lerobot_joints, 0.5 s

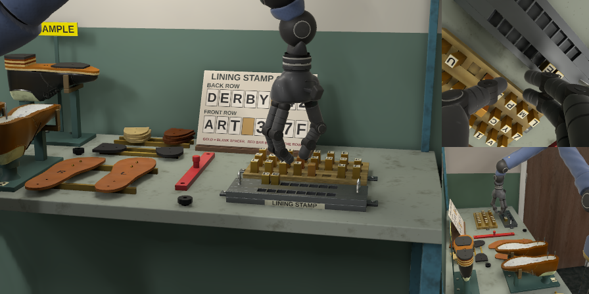R joints 4 126 -36 106 -51 27 -17, 447 -826 883, 0 1 -100, -49 87 0, 23, tips 0 -23 177, 15 22 178, -15 22 178. Torso joints 532. Base. Camera -1084 -784 1294, 96 7 -25, 7 -100 -1
{"j1.pos": 4.2, "j2.pos": 126.4, "j3.pos": -35.5, "j4.pos": 105.9, "j5.pos": -51.2, "j6.pos": 27.1, "j7.pos": -17.1, "grip.pos": 15, "thumb_x.pos": 0.0, "thumb_y.pos": -23.3, "thumb_z.pos": 177.1, "index_x.pos": 15.2, "index_y.pos": 22.1, "index_z.pos": 178.1, "middle_x.pos": -15.2, "middle_y.pos": 22.4, "middle_z.pos": 178.4, "t1.pos": 531.8, "forward.pos": 0.0, "left.pos": 0.0, "turn_left.pos": 0.0}

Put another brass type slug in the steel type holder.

{"j1.pos": 2.9, "j2.pos": 118.6, "j3.pos": -26.7, "j4.pos": 97.0, "j5.pos": -63.1, "j6.pos": 25.2, "j7.pos": 32.7, "grip.pos": 15, "thumb_x.pos": 0.0, "thumb_y.pos": -23.4, "thumb_z.pos": 177.0, "index_x.pos": 15.2, "index_y.pos": 21.9, "index_z.pos": 178.4, "middle_x.pos": -15.2, "middle_y.pos": 22.0, "middle_z.pos": 178.4, "t1.pos": 531.9, "forward.pos": 0.0, "left.pos": 0.0, "turn_left.pos": 0.0}
